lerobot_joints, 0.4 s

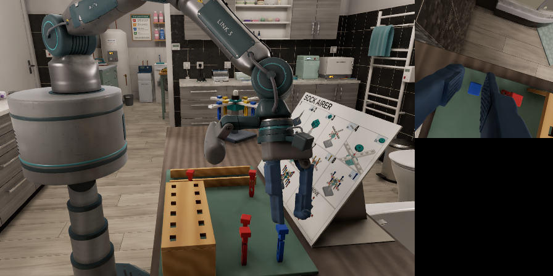R joints 64 67 64 -29 36 -111, 303 -722 118, -14 -37 -92, -94 35 1, 28. Torso joints 337. Base. Camera -20 -1060 413, 43 85 -31, 89 -46 -1
{"j1.pos": 64.0, "j2.pos": 67.0, "j3.pos": 63.9, "j4.pos": -29.3, "j5.pos": 36.3, "j6.pos": -111.4, "grip.pos": 31, "t1.pos": 337.5, "forward.pos": 0.0, "left.pos": 0.0, "turn_left.pos": 0.0}

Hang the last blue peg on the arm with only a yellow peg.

{"j1.pos": 64.3, "j2.pos": 67.2, "j3.pos": 63.9, "j4.pos": -29.8, "j5.pos": 35.5, "j6.pos": -110.8, "grip.pos": 31, "t1.pos": 337.5, "forward.pos": -0.1, "left.pos": 0.0, "turn_left.pos": 0.0}
